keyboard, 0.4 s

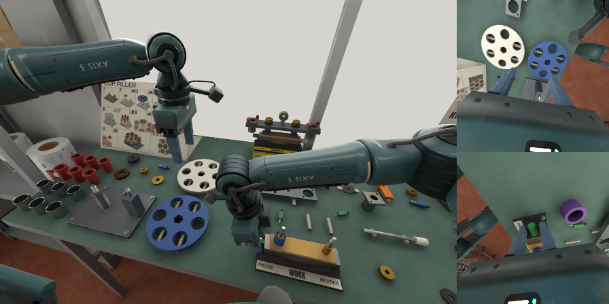R 71 429 220, 29 95 -7, 23 0 97, 27. L -109 258 358, 0 100 0, -18 0 -98, 67. Base. Camera 481, 0 60 80, 100 0 0

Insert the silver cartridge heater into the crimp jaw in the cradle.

R> r13
